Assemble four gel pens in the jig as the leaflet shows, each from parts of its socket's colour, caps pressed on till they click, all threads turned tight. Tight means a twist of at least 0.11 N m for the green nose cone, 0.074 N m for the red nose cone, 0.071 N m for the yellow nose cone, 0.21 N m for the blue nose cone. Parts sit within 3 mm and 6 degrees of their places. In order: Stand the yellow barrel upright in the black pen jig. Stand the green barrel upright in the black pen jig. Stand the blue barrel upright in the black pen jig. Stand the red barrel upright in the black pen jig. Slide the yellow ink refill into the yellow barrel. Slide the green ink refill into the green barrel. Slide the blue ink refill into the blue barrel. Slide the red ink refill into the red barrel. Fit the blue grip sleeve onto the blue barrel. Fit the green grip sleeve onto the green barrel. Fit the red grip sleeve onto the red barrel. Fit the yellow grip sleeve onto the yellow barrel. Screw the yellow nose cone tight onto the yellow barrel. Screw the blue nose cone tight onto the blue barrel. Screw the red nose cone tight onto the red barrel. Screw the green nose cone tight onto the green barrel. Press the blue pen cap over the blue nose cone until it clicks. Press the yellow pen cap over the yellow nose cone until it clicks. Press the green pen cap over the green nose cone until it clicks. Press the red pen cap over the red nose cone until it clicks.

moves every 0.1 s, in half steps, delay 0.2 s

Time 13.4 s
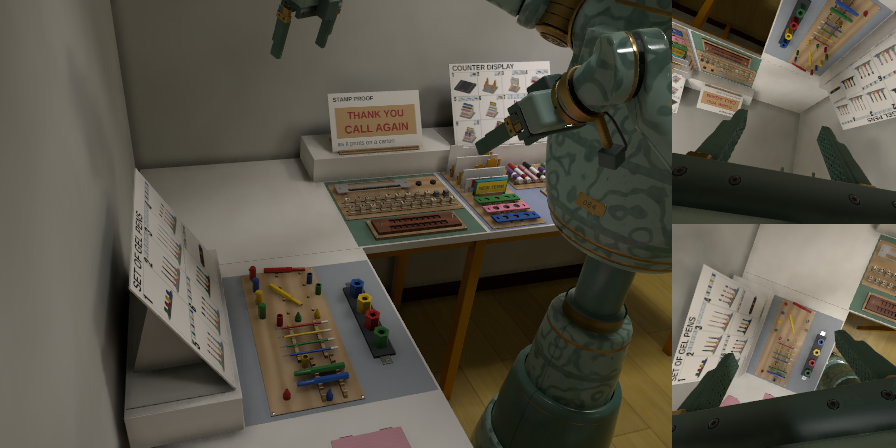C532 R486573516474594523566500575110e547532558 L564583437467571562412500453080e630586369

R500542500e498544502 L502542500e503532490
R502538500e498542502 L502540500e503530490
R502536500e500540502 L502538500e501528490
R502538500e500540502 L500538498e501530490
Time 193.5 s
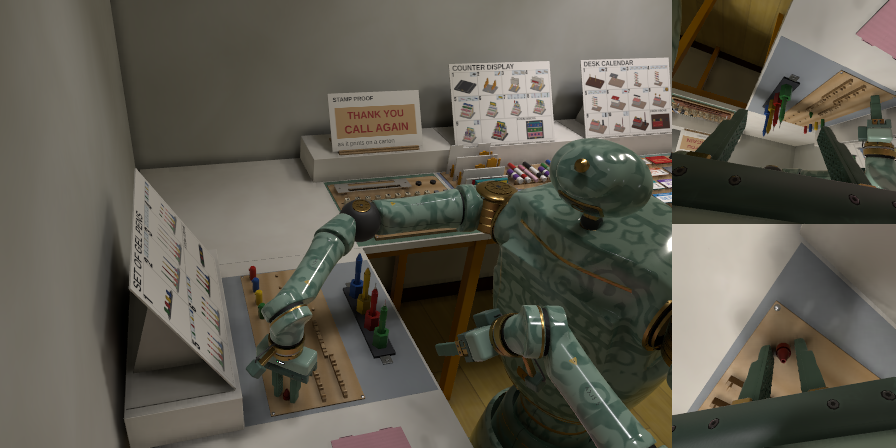C532 R485726444500600500409500542025e521659506 L564680437467570563412500453080e620667346

hold
R500498500
hold
R502498500500500502496
R502498500
hold
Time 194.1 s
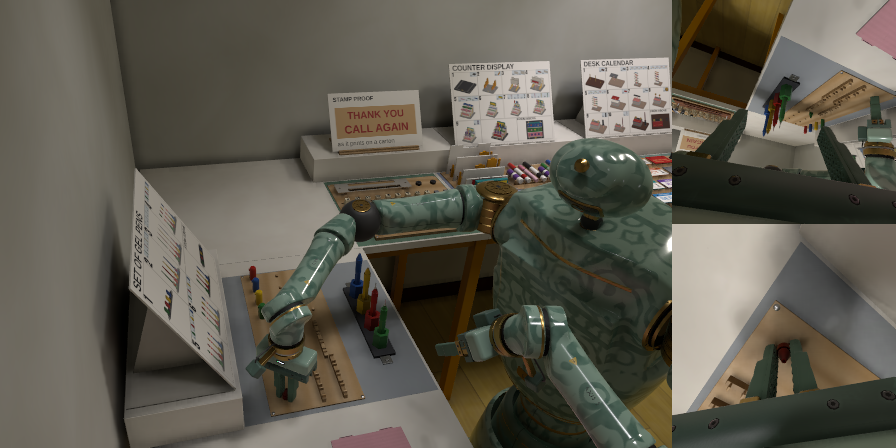C532 R485727444500600500409500542015e521659506 L564680437467570563412500453080e620667346

hold
R502484500
R502468502500498500500
R509450509500492500500
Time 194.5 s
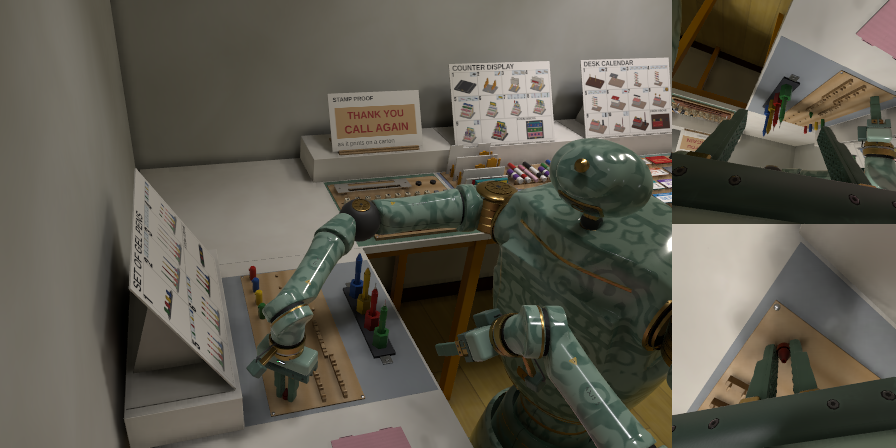C532 R485727444499600500409499543015e521659506 L564680437467570563412500453080e620667346

R517440521500482498500
R536440540500462498500
R554446561500444500500
R564452574500434500500
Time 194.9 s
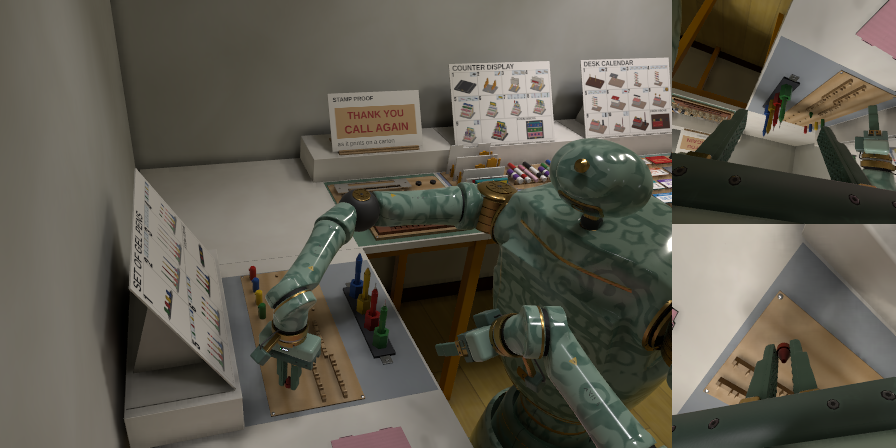C532 R487717446499600499407499537015e520653510 L564680437467570563412500453080e620667346

R567454577502430498500
R567454577502430498500
R567452577502430498500
R569454577502428498500
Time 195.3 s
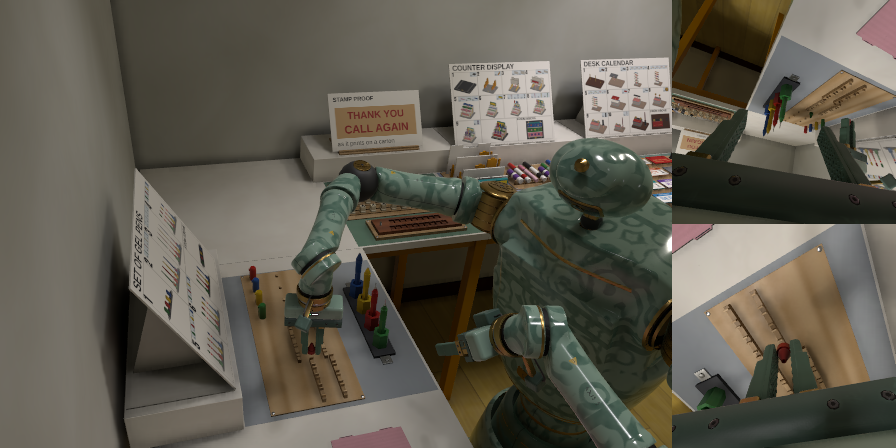C532 R499707459498600499400498493015e521645529 L564680437467570563412500453080e620667346

R569454577502428498500
R569454577502430498500
R569452579504430499500
R569454579504428499500
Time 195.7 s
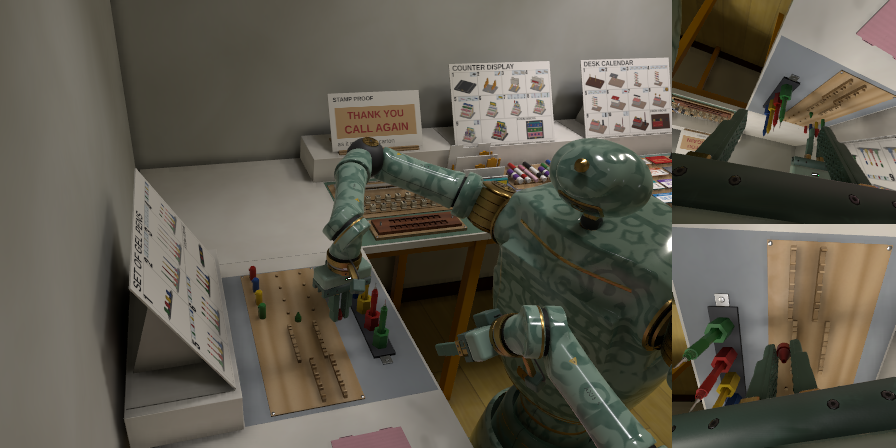C532 R513698475498600499417498445015e526639547 L564680437467570563412500453080e620667346

R566458575502430498500
R557474563502440498500
R543494549502454498500
R524518528502474498500
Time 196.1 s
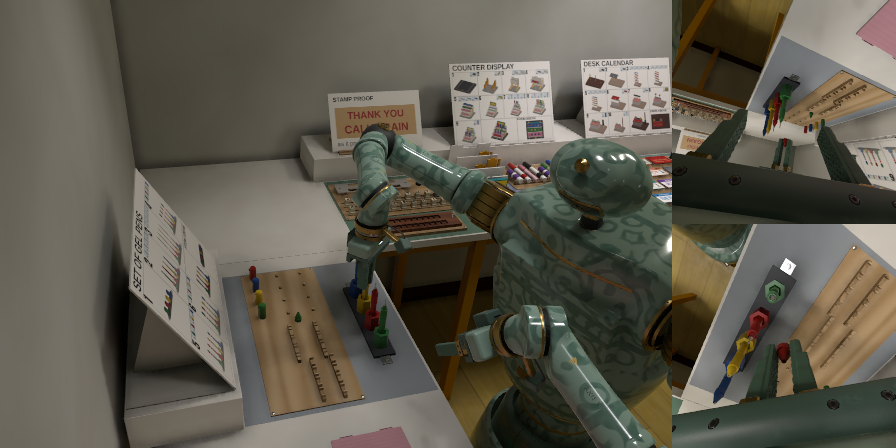C532 R527688491498600499454498411015e535637563 L564680437467570563412500453080e620667346

R510530512
R504522503
hold
R500500500
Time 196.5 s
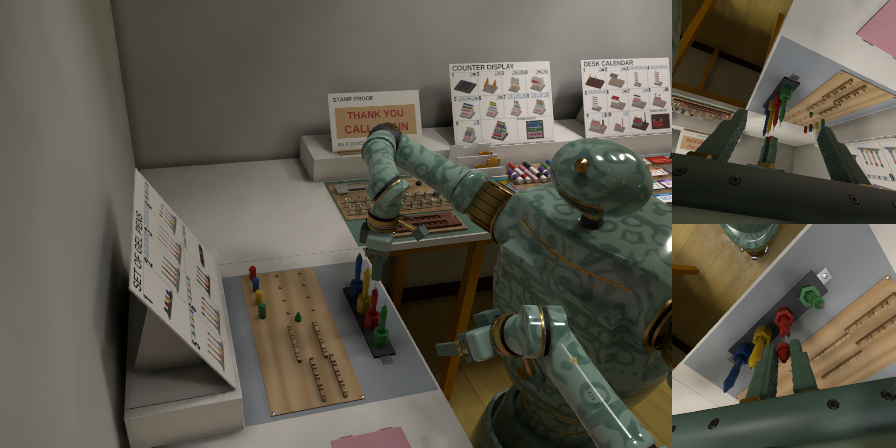C532 R533691498499600500474500403015e539640570 L564680437467570563412500453080e620667346

hold
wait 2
R502502498
R502508498500500498500
R500518498
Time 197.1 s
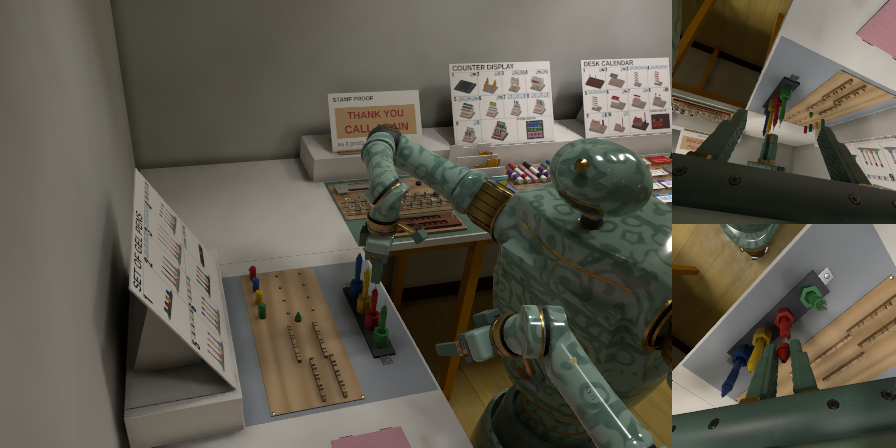C532 R533692498499600500474500403015e539641570 L564680437467570563412500453080e620667346

R500524498500498498500
R502524500500486500500
R502520500500472500500
R502514500500460500500e502496502
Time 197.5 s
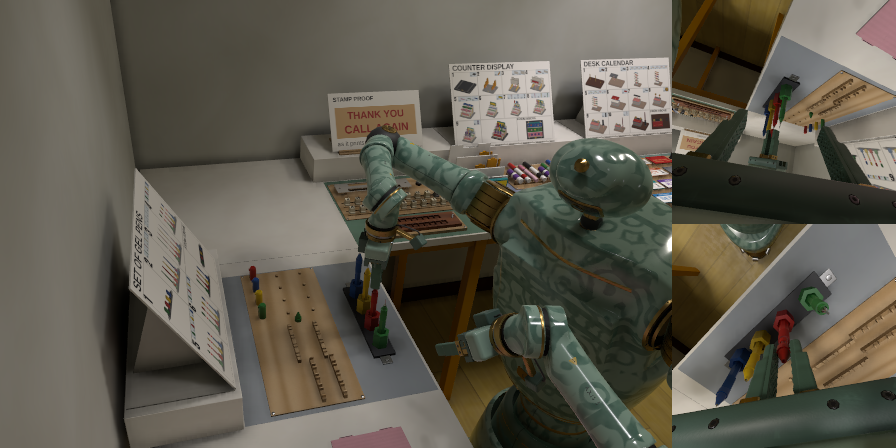C532 R533696497501600500475501403015e538642569 L564680437467570563412500453080e620667346

R500508500500450500500
R500504500500446502500
R502504500500446500500
R502504502500458500500
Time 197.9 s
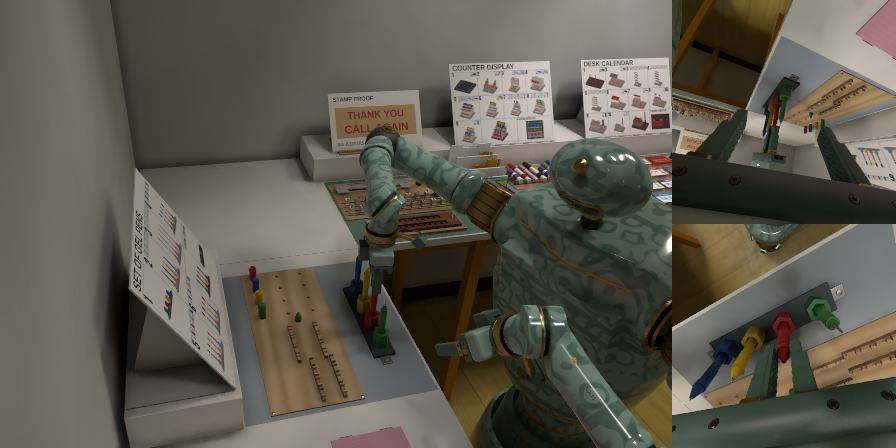C532 R533699497500600500507500400015e538642569 L564680437467570563412500453080e620667346

R500502500500472500500
R500502500500486500500
hold
hold
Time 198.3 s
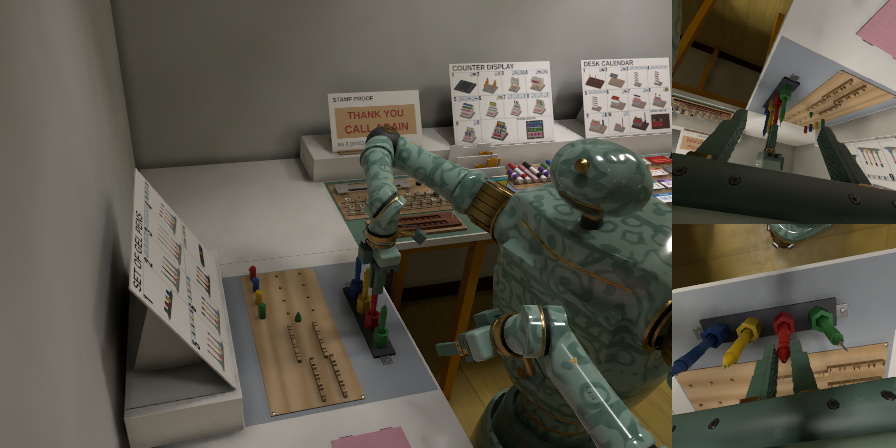C532 R533699497500600501533501406015e538642569 L564680437467570563412500453080e620667346

R500502500500524500500
R500502500500552500500
R500502500500586500500
R502502500500610502500
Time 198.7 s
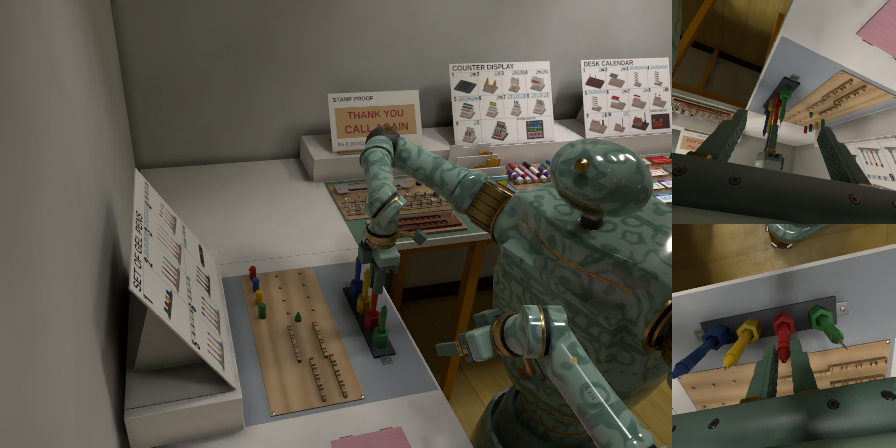C532 R533699497500600501524501403015e538642569 L564680437467570563412500453080e620667346

R502502500500622502500e502502502
R500502502500624500500
R500502500500626500500
R500502500500624500500
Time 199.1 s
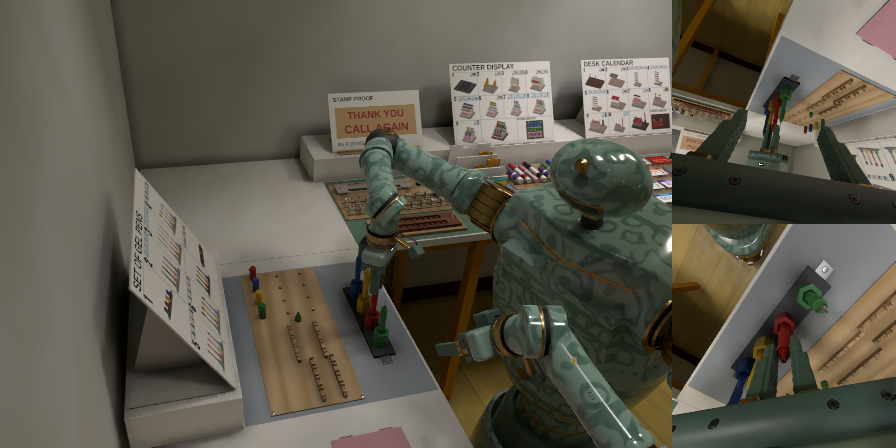C532 R533699497500600501449500414015e538643569 L564680437467570563412500453080e620667346

R502502500500624502500
R502502502500624502500
R502502500500624500500e498504498
R500502500500624500500
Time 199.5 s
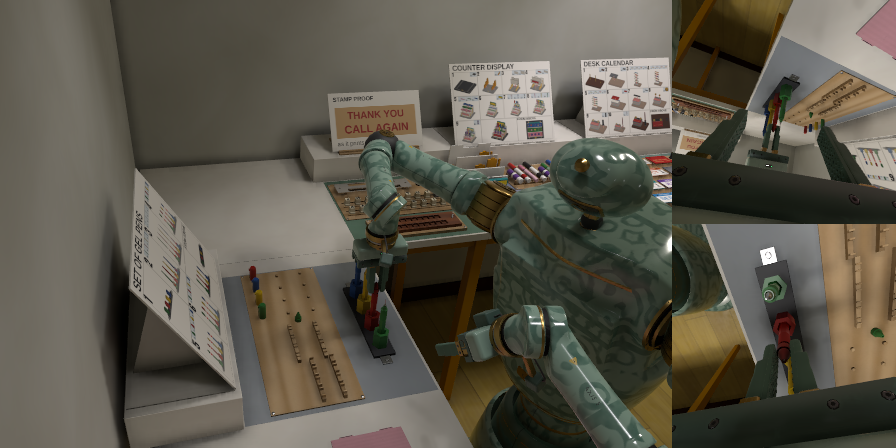C532 R533699497500600500401500485015e538645569 L564680437467570563412500453080e620667346

R500502500500624500500
R502502500500624500500
R502502500500624500500
R502502500500624500500e500500500
